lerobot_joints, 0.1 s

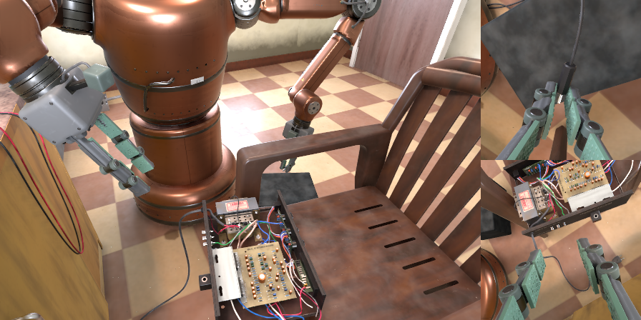R joints 123 76 -90 109 120 -60 -24, 722 -141 702, 2 44 -90, 97 -23 -9, 45. L joints 56 96 -108 133 20 -26 31, 351 363 319, -1 -22 -98, 85 51 -13, 14. Torso joints 47. Camera 1140 -100 1006, -76 26 -59, 33 94 -1
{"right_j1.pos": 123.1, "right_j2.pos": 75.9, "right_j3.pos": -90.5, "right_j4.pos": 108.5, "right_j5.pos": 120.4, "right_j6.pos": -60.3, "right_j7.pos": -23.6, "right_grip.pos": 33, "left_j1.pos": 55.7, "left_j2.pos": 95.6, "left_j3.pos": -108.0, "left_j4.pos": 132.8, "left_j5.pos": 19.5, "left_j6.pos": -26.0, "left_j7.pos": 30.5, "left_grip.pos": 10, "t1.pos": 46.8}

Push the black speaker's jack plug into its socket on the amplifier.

{"right_j1.pos": 123.1, "right_j2.pos": 75.9, "right_j3.pos": -90.5, "right_j4.pos": 108.5, "right_j5.pos": 120.5, "right_j6.pos": -60.3, "right_j7.pos": -23.6, "right_grip.pos": 33, "left_j1.pos": 66.1, "left_j2.pos": 96.7, "left_j3.pos": -110.5, "left_j4.pos": 134.7, "left_j5.pos": 43.9, "left_j6.pos": -28.3, "left_j7.pos": 24.2, "left_grip.pos": 0, "t1.pos": 46.8}
